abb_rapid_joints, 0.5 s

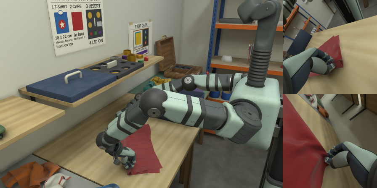R joints 88 -1 39 33 -3 -25 -58, 703 7 23, 14 16 -98, 64 74 21, 0, tips 14 37 102, 18 49 105, 4 50 104, -11 46 102. L joints 116 31 7 79 -14 -61 -124, 475 278 23, 0 0 -100, 40 92 0, 0, tips 13 -37 102, 18 -48 104, 3 -46 104, -10 -45 102. Torso joints 689. Base. Camera 56 915 693, 45 -81 -39, -88 -48 0
T_ROB_R: MoveAbsJ [88.0,-0.6,38.5,32.7,-3.2,-25.4,-58.3], vmax, fine, tool0;
T_ROB_R: g_MoveTo 0.0;
T_ROB_R: Set_thumb [14.5,37.0,101.9];
T_ROB_R: Set_index [17.6,49.0,104.6];
T_ROB_R: Set_middle [3.9,49.9,104.4];
T_ROB_R: Set_ring [-10.6,46.2,102.2];
T_ROB_L: MoveAbsJ [116.1,30.6,6.6,79.1,-13.5,-60.9,-124.0], vmax, fine, tool0;
T_ROB_L: g_MoveTo 0.0;
T_ROB_L: Set_thumb [13.3,-36.8,101.8];
T_ROB_L: Set_index [17.6,-47.6,104.4];
T_ROB_L: Set_middle [3.0,-46.5,103.6];
T_ROB_L: Set_ring [-10.5,-44.8,102.4];
Set_torso [689.5];
Set_base [0.0,0.0,0.0];

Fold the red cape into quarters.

T_ROB_R: g_MoveTo 21.3;
T_ROB_R: Set_thumb [12.9,23.1,104.6];
T_ROB_R: Set_index [17.3,56.1,105.6];
T_ROB_R: Set_middle [2.9,56.1,105.6];
T_ROB_R: Set_ring [-10.6,56.3,102.2];
T_ROB_L: MoveAbsJ [116.0,30.5,6.7,78.9,-13.5,-60.9,-123.9], vmax, fine, tool0;
T_ROB_L: g_MoveTo 18.9;
T_ROB_L: Set_thumb [12.5,-23.7,104.5];
T_ROB_L: Set_index [17.3,-54.6,105.4];
T_ROB_L: Set_middle [3.0,-55.1,105.7];
T_ROB_L: Set_ring [-10.5,-55.1,102.4];
Set_base [0.0,-0.1,0.0];
